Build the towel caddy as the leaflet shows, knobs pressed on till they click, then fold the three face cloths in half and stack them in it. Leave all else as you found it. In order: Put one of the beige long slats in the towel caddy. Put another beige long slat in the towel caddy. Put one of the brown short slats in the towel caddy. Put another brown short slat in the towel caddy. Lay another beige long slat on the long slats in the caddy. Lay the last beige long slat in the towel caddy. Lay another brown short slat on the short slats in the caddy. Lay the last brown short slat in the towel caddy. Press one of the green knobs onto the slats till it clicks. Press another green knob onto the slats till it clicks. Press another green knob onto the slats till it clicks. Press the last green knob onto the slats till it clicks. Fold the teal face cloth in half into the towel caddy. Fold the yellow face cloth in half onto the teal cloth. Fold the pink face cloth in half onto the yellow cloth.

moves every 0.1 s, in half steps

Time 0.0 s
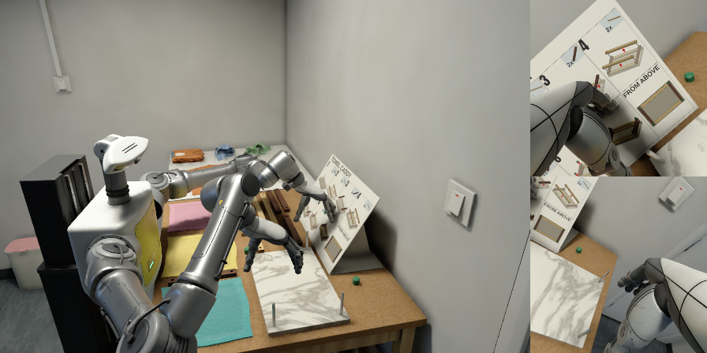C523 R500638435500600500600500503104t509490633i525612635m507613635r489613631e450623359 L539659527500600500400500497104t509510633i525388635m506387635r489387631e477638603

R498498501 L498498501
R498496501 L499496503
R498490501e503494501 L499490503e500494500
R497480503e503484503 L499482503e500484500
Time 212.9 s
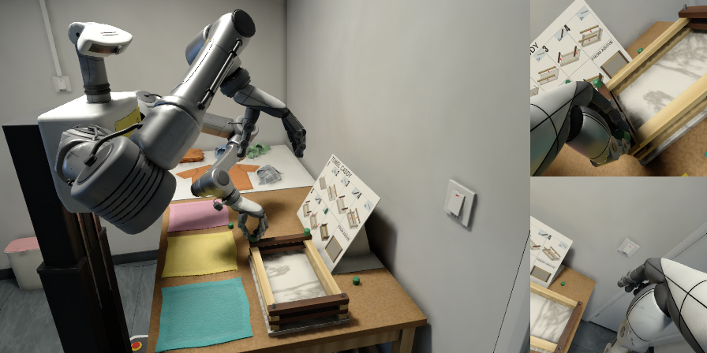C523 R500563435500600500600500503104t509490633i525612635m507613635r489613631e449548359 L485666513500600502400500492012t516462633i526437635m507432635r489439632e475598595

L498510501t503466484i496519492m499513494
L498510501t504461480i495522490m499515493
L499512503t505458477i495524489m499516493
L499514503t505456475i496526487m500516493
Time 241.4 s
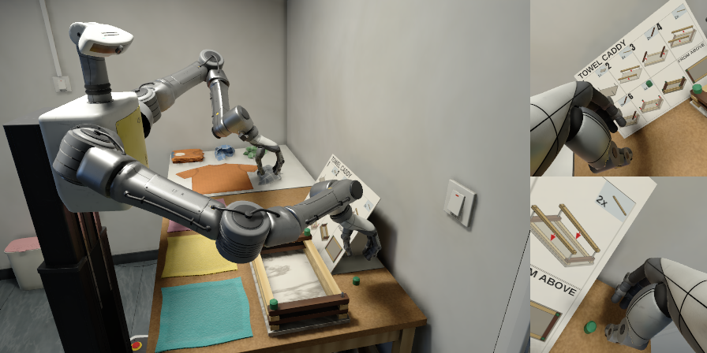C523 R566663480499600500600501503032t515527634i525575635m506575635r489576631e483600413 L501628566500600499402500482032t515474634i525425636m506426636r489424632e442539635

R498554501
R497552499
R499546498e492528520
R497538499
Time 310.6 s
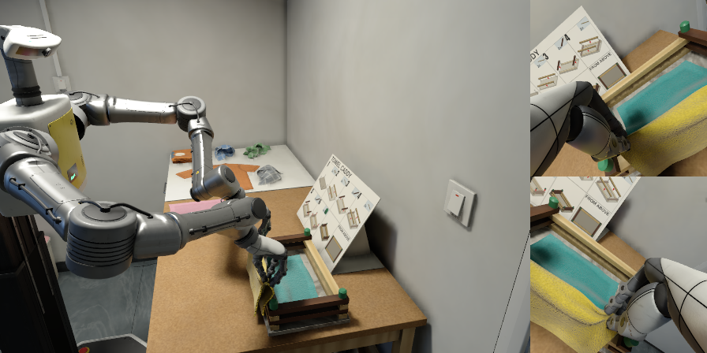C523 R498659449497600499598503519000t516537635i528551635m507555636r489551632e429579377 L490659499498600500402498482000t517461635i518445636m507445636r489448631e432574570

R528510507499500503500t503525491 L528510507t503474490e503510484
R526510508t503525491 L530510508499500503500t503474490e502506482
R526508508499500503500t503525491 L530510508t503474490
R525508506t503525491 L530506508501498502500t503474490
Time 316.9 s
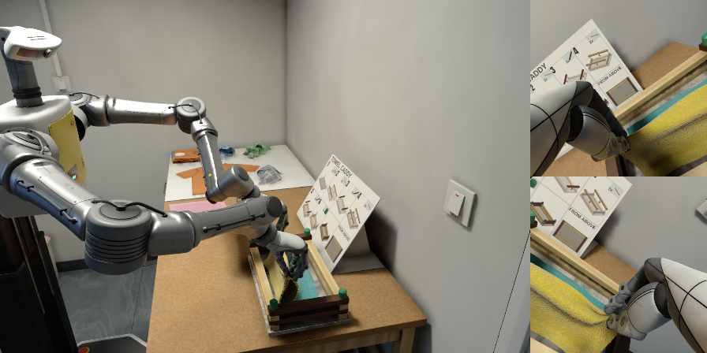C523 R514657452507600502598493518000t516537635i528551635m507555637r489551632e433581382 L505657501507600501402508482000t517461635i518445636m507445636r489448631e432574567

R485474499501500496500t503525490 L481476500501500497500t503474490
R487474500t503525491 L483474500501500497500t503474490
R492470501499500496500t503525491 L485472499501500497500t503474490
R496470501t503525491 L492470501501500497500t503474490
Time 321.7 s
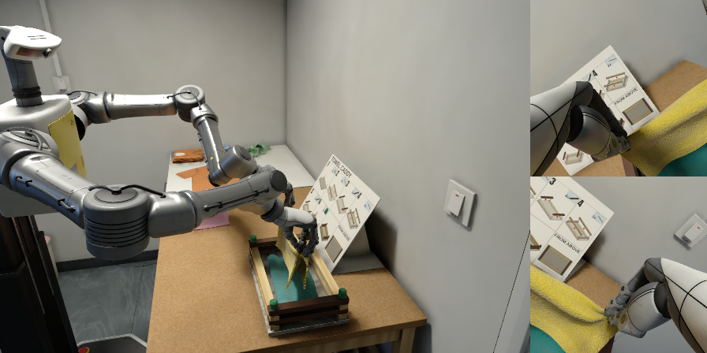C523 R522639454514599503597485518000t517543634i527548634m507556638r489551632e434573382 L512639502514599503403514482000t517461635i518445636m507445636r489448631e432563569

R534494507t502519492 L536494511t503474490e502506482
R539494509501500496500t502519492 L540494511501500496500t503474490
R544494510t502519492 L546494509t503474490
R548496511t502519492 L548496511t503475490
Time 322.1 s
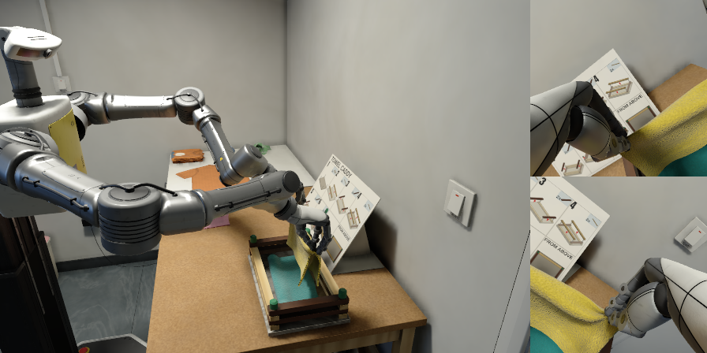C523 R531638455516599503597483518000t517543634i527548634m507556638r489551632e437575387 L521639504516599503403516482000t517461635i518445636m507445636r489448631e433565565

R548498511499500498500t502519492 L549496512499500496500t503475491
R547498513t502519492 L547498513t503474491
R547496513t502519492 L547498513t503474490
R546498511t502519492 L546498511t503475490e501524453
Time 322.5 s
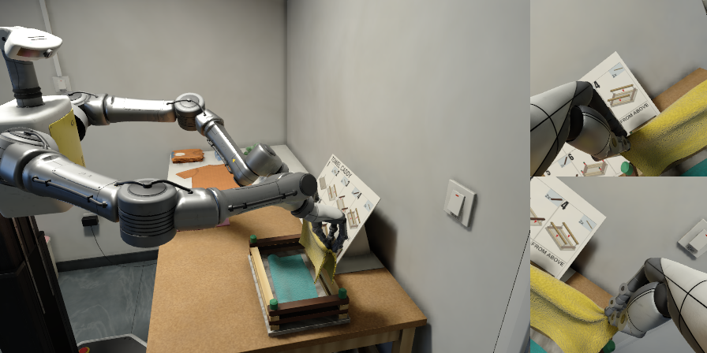C523 R542638458516599503597484518000t517543634i527548634m507556638r489551632e442576395 L532639506516599503403517482000t517461635i518444636m507445636r489448631e433569560

R546500509t502519492 L544500510t503475490e499524448
R541500509t502519492 L539500509t503475490
R537500508t502519492 L535500509t503475490
R532502508t502519492 L529504509t503475490
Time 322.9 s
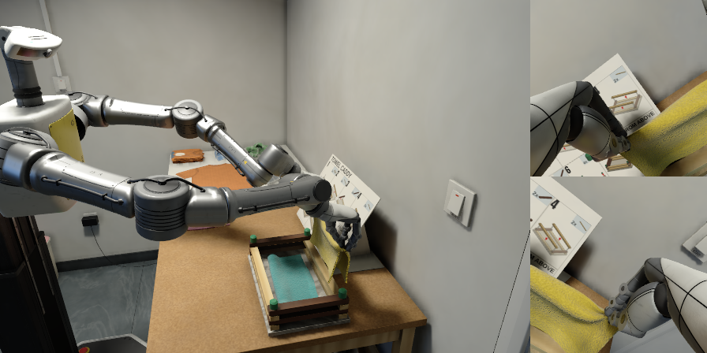C523 R551639459516599503597483518000t517543634i527548634m507556638r489551632e446579404 L541640508517599502403517482000t517461635i518444636m507445636r489448631e433573551

R526506508t502519492 L522512507t503475490
R517514507t502519492 L510518505t503474490
R508520504t502519492 L501520504t503474490
R498524501t502519492 L492524503t503474490
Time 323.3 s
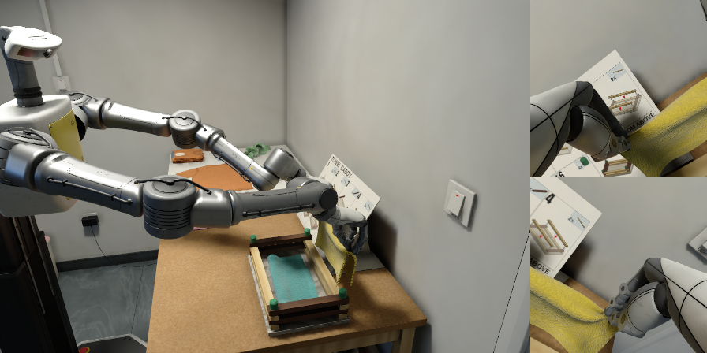C523 R555643460517599503597483518000t517544634i527548634m507556638r489551632e448581409 L544644508517599502403517482000t517461635i518444636m507445636r489448631e431579543

R494524500499500498500t502519492 L488524502t503474490
R490524501t502519492 L484524503t503474490
R487522500t502519492 L482524502t503474490
R485522501t502519492 L479522501t503474490
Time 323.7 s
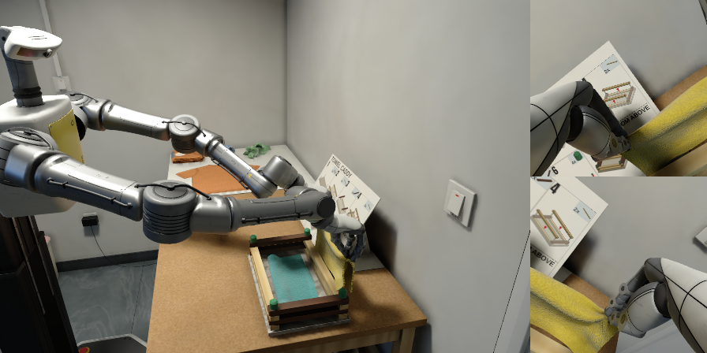C523 R554649459517598503597483518000t517544634i527548634m507556638r489551632e447584409 L543650508517598503403517482000t517461635i518444636m507445636r489448631e430583542

R482522498499500498500t502519492 L477520500501500497500t503474490
R478520499501500496500t502519492 L475518500t503474490
R476516498t502519492 L473516501501500496500t503474490
R474514499501500496500t502519492 L470514500t503474490e503500520
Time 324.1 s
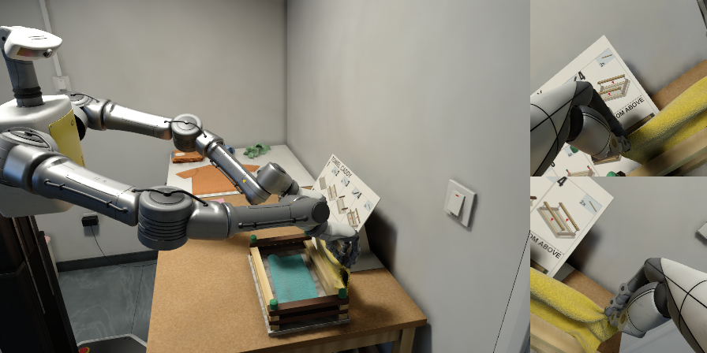C523 R550653459519598503596480518000t517544633i527549634m507556638r489551632e446586406 L539654507520598503404520482000t517461635i518444636m507445636r489448631e431584548

R471514497t502519492 L470514500501500496500t503475490
R476510498501500497500t502519492 L474508499t503475490
Rt502519492 Lt503474490
Rt502519492 Lt503474490
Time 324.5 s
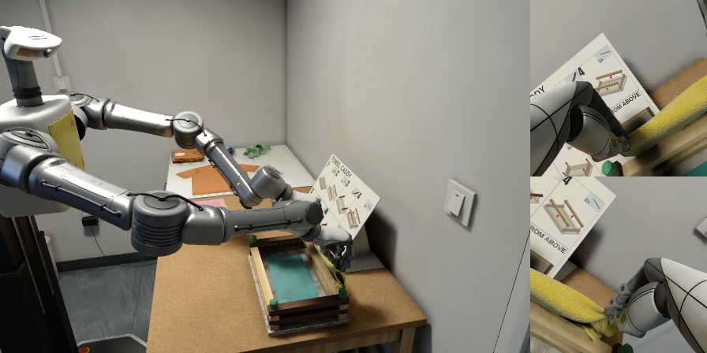C523 R547655458521598504596479518000t517544633i527549634m507556638r489551632e444586402 L535656507521598504404522482000t517461635i518444636m507445636r489448631e431583552

Rt502519492 L497498503t503474490
Rt502519492 Lt503475490
R492498501t502519492 L492500503t503475490
R483504500499500498500t502519492 L483504500499500498500t503474490
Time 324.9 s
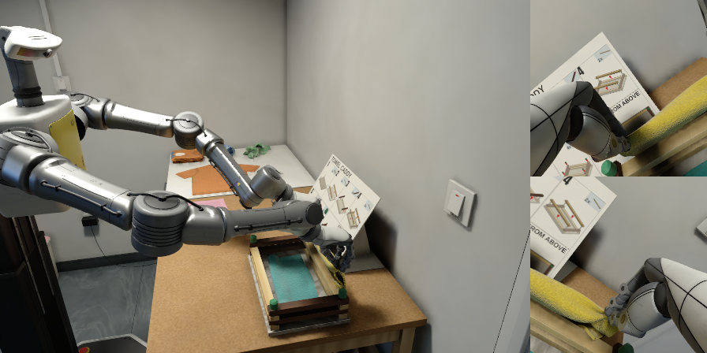C523 R547655458521598504596479518000t517544633i527549634m507556638r489551632e444586402 L535656507521598504404521482000t517461635i518445636m507445636r489448631e431583552

R475510496499500496500t502519492 L474510499501500496500t503474490
R471512495501500496500t502519492 L470512498t503474490
R471512495501500496500t502519492 L470512498501500496500t503475490
R471512497501500496500t502519492 L471510497t503475491
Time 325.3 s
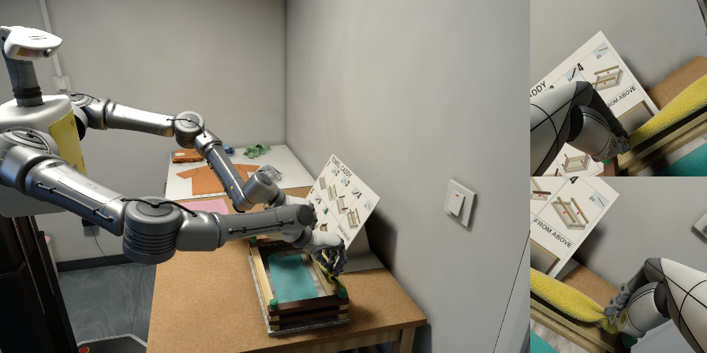C523 R542658457524597504595476518000t517544633i527549634m507556638r489551632e441587398 L530659506524597504405524482000t517461635i518445636m507445636r489448631e431584556

R471512497501500496500t502518492 L472510499501500496500t503475491e500504506
R471508497t502518492 L470510498501500496500t503474491
R471508495501500496500t502518492 L469510496501500496500t503475490
R471510495501500496500t502518493 L470508498501500496500t503475490
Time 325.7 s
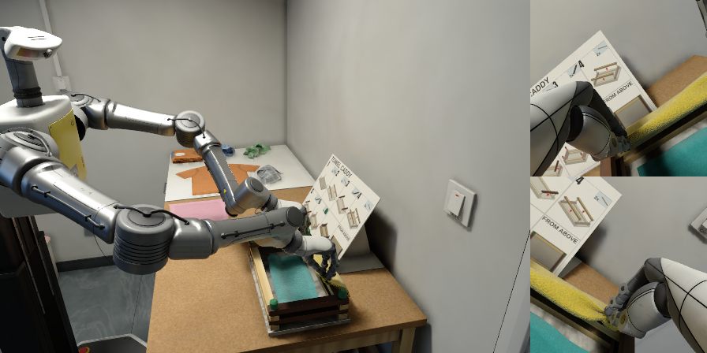C523 R537660456527596505595473517000t518544633i527549634m507556638r489551632e438589393 L525661505527596505405527482000t517461635i518444636m507445636r489448631e431584560

R471510495501500496500t502518493 L471508497t503475490
R471508495501500496500t502518493 L471508497501500497500t503475491
R470508498501500496500t502518493 L471508495501500496500t503475491
R471508497t502518493 L470506498t503475491
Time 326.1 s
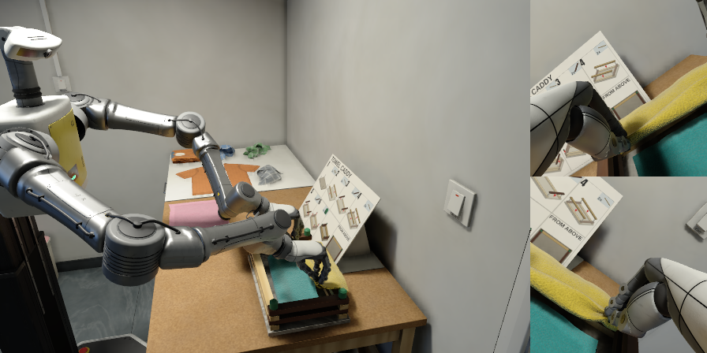C523 R532663455530595506594470517000t518544633i527549634m507556638r489551632e435592389 L520663504530595505406530483000t517461635i518444636m507445636r489448631e431585562

R471506497499500498500t502518492 L471506497t503475490
R473506497t502518492 L474506499t503475490e501502497
R473506497t502518492 L473506497t503475491
R473506497t502518493 L473504497t503475491
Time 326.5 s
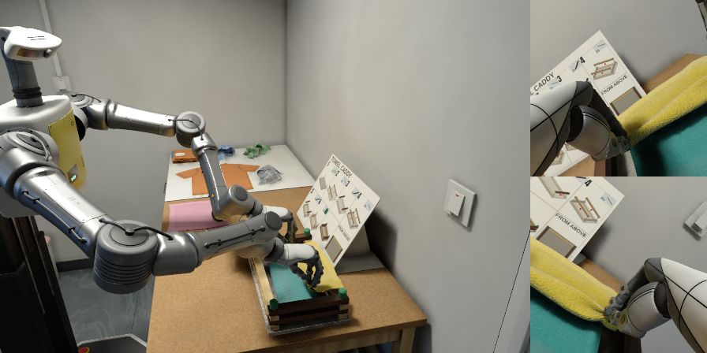C523 R526665454530595506593469517000t518544633i527549634m507556638r489551632e432594386 L514665503530595505406531483000t517461635i518444636m507445636r489448631e431585564

R473504497t502518493 L472506499t503475491
R473504497t502518493 L472506499t503475490
R473506497t502518493 L473506497t503475490
R476506498t502518493 L475506496t503475490
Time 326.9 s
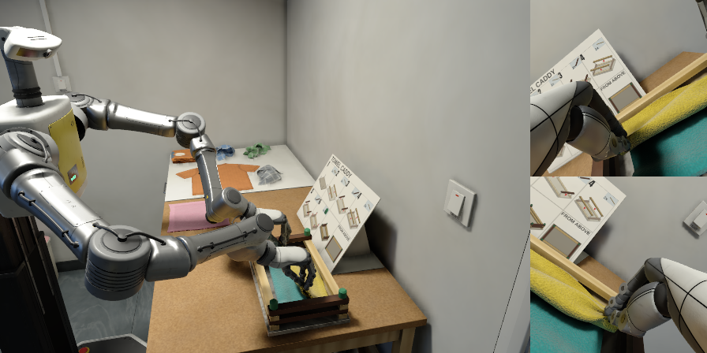C523 R521666454531595505593469517000t518545633i527549634m507556638r489551632e429595383 L509667502530595505406531483000t517461635i518444636m507445636r489448631e430587565

R480506497t502518493 L478506497t503475491
R480506498t502518493i494491496 L480506498t503475491
R480506498499500503500t502518493 L481504500501500502500t503475491e501500496
R480504498t501517493 L481504500499500504500t503475491
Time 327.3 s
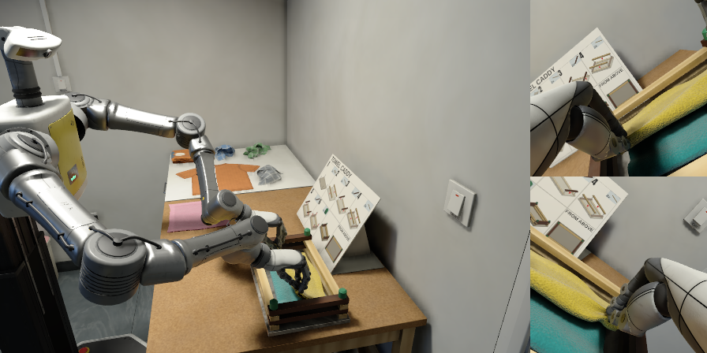C523 R518668453530595505594470517000t518545634i525552635m507556638r489551632e428596381 L506668501530595505406530483000t517461635i518444636m507445636r489448631e430587566

R482504498499500503500t502518493i496488495 L483506500t503475490
R484506497499500504500t502518492 L483508500499500503500t503475490
R485508499t502518492i497487494 L485508499499500503500t503475490
R487508498499500503500t502519492 L487508500t503475491
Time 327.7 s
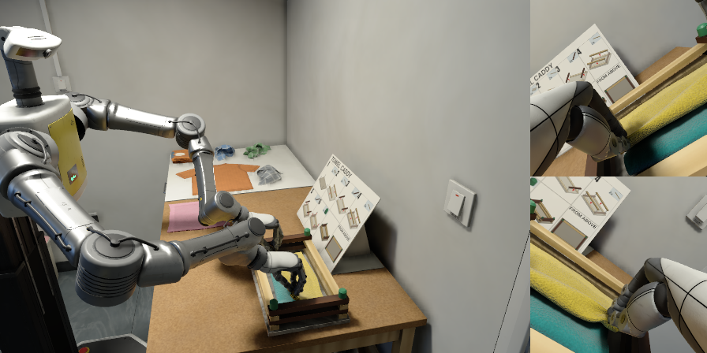C523 R514670452527596505594472517000t517543634i522551634m507551636r489551632e427596380 L502670501527596504406528482000t517461635i518444636m507445636r489448631e430588566

R489510500t502520492 L489510500501500502500t503475491
R492510501t502520492 L491510499501500502500t503475491
R494512502501500502500t502520492 L494510500t503475490
R494510502t502520492 L494510502t503475490
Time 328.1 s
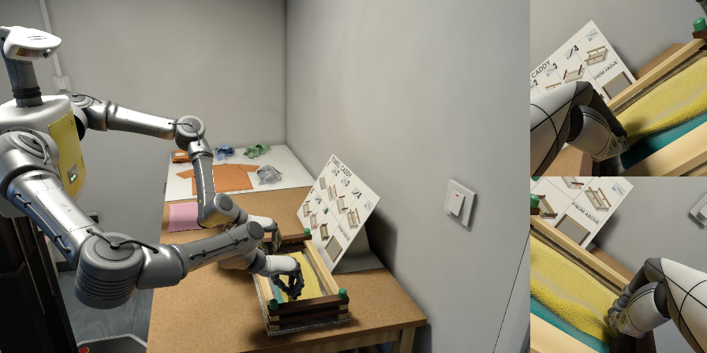C523 R513673452526596505595473517000t517542634i522551634m507549635r489551632e426597380 L501673501526596505405527482000t517461635i518444636m507445636r489448631e429590566

R496506501t502520492i500492496m499500497r500504500 L494508502499500503500t503475490
R496502501498500501500t502520492 Lt503475490
Rt502520492i500489495m499495497r500499500 L498498501500500500500t503475490
Rt502518493i498486494m500493498r500498500 Lt503475490
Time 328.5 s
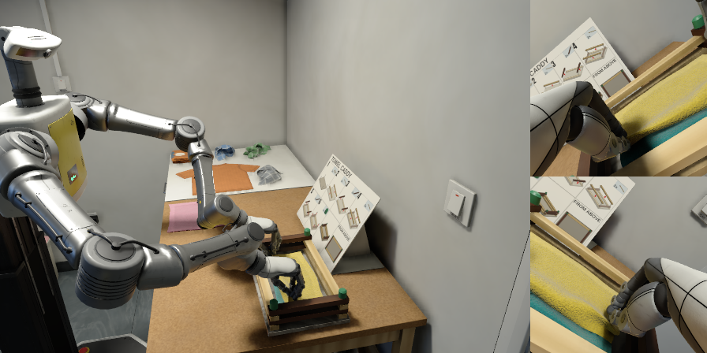C523 R513674452526597504595474518000t518546633i525553635m506551634r489554632e426597380 L501674501525597504405526482000t517461635i518445636m507445636r489448631e429591566

Rt501517493 Lt503474490
Rt501515494i496490496m500499498r500503500 L496498501t503474490
Rt501506498i499496498m500502500 Lt503474490
Rt500498500i501500500m500504501 L498498501t503475490
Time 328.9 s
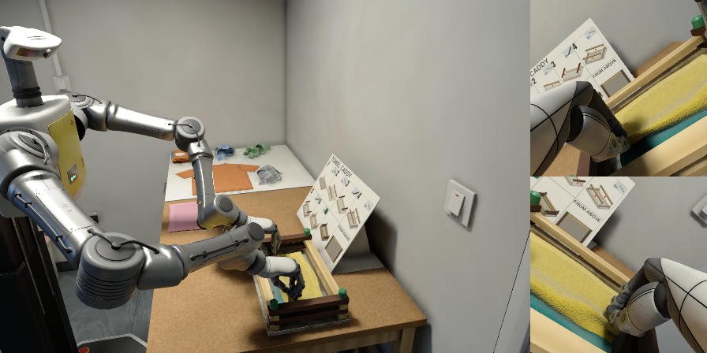C523 R513674452526597504595474518000t518546633i525554636m506551634r489554632e427597380 L501674501525597504405526482000t517461635i518445636m507445636r489448631e429591566

Rm500503501 L500500500t503475490
Lt503474490
Rm500501500 L498498501t503474490
Lt503474490
Rt501504498i499498498m500499499 Lt503475491
Rt500501499i499500499m500502500r500503500 Lt502480493i503514495m499504497r500497500
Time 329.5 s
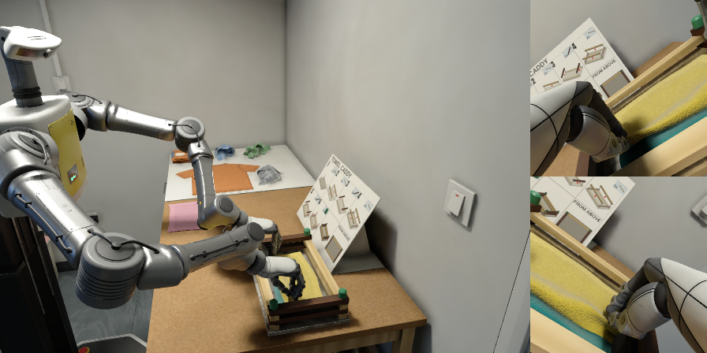C523 R513673452526597504595474518000t517543633i525554636m506554635r489555632e427597380 L501674500525597504405526482000t517461635i518445636m507445636r489448631e429591566

Rt499494501i501509501m500509501r500509500 Lt500493497i505502499m500495499r500490500
Rt498489501i502514501m500514501r500513500 Lt499504499i505489501m500490499r500489500
Rt498489501i500513500m500512500 Lt499507499i503486499m500488499r500486500
Rr500506500 Lt499508500i502484498
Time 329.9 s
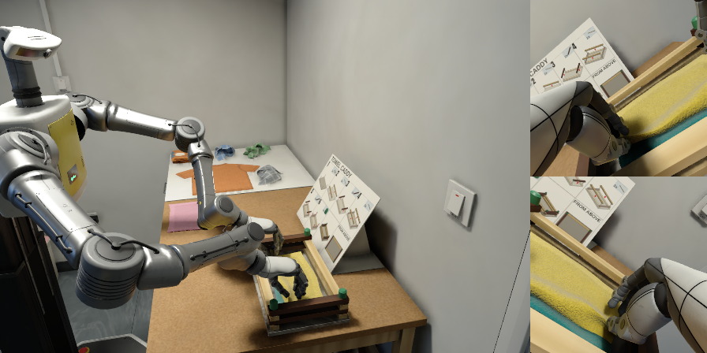C523 R513673452526597504595474518012t516536634i526564636m506564635r489565632e427597380 L501674500525597504405526482007t517462634i524441637m507438635r489439631e429591566

Lt499505500i501492499
Rt500500501i499500500 Lt500501500i500498500m500499500
hold
Li500502500
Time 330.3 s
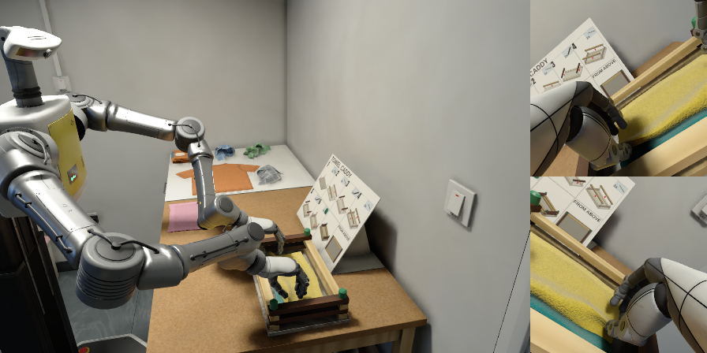C523 R513673452526597504595474518020t516532634i525569635m506568635r489569632e427597380 L501674500525597504405526482021t516468634i525430635m506431635r489431631e429591566

hold
hold
R496490501 L496490501e502492495
R494482500501500502500 L494484502
R494478500 L494478502499500503500
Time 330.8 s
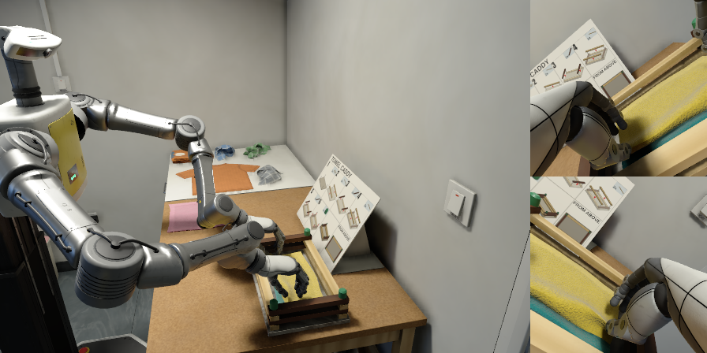C523 R513672452525597505595474518020t516533635i525569635m506568635r489569632e426596380 L501673500526597504405526482021t516468634i525431635m506431635r489431631e429589566

R492480501501500502500 L494478502
R492478501499500504500 L494478502
R489476500 L494478502501500504500
R487470498498500507500 L492470501500500506500
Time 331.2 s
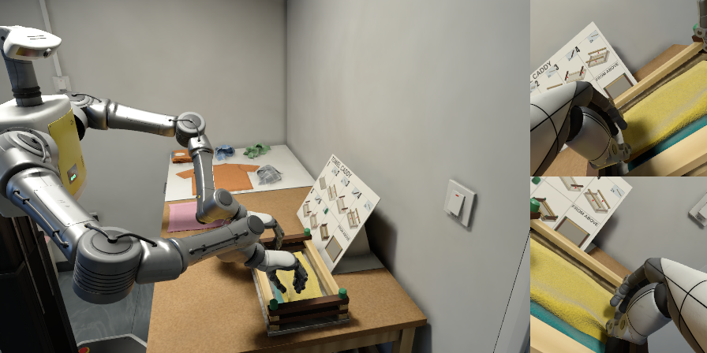C523 R511668452523597504596477518020t516533635i525569635m506568635r489569632e427593379 L500669500523597504404524482021t516468634i525431635m506431635r489431631e430586567

R482462498499500509500 L489462500499500509500e506466504
R478456499498500511500 L487456500497500510500e507460508
R478458499497500510500 L487456500498500511500
R483464500499500509500 L489462500499500509500
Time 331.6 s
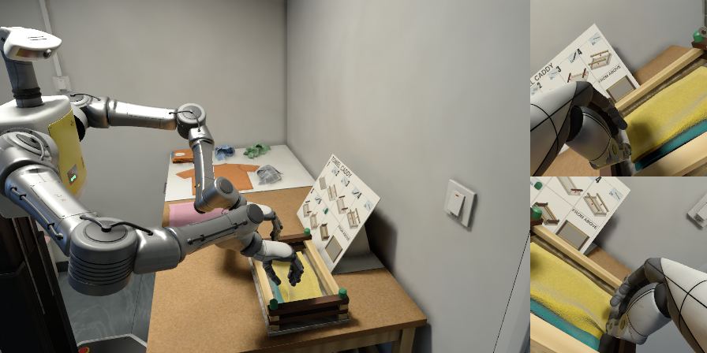C523 R508661451517599503597483518020t516533635i525569635m506568635r489569632e427586376 L498661500517599503403517482021t516468634i525431635m506431635r489431631e431579569

R487472500500500506500 L491468499498500507500
R489486500 L494484500
R494494502
hold
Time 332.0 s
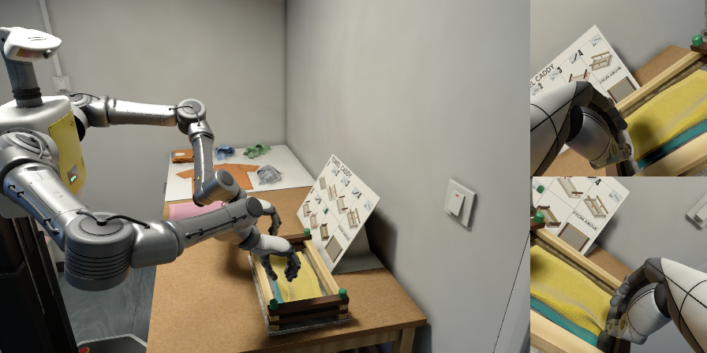C523 R506657451514599503597486518020t516533635i525569635m506568635r489569632e427583376 L497657500514599502403514482021t516468634i525431635m506431635r489431631e432576570

hold
hold
hold
R489492510499500503500t500497499i500503500m500503500r500503500 L489492512501500502500t499504500i500495500m500496500r500495500
R479488520t499494499i500506500m500507500r500507500 L478488522499500504500t499508500i500492500m500492500r500492500
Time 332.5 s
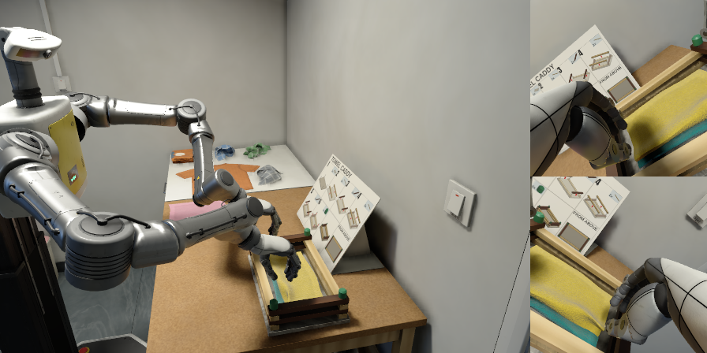C523 R505657451513599503598487518021t516532634i525569635m506569635r489570632e427583376 L496657500513599502403513482022t515468634i525431635m506430635r489430631e431575571

R469482532498500505500t499491500i500509500m500510501r500510500 L470482534498500505500t498510500i500489500m500490500r500489500
R460480544498500507500t498489500i500511500m500511500r500511500 L460480544498500507500t498511500i500489500m500489500r500489500e493476545
R452478555497500510500t498489500i500511500m500511500r500511500 L452478555499500509500t498510500i500490500m500490500r500490500e491470552
R445480566497498510500t499491500i500508500 L445480566499500509500e485472565
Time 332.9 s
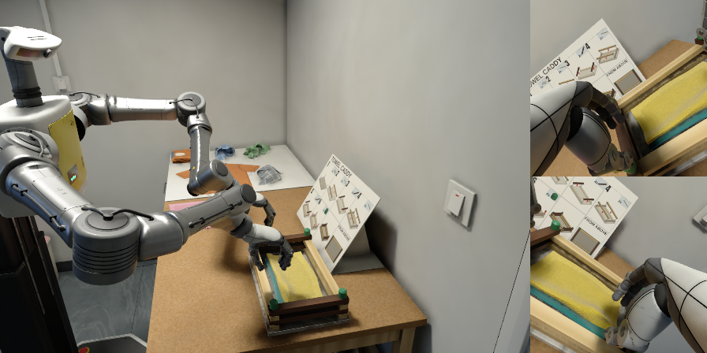C523 R498653459509600502598491518045t514520634i525582635m506582635r489583632e429582378 L489653509509600501402509482048t513481634i525417635m506417635r489416631e430570581

R441484578496498508500t499495500 L441486578499500509500e478480576
R438488588498500507500 L439490587500500506500e470482583
R439494591 L439498591500500506500e462488585
R441502593499500503500 L440502593e458490585
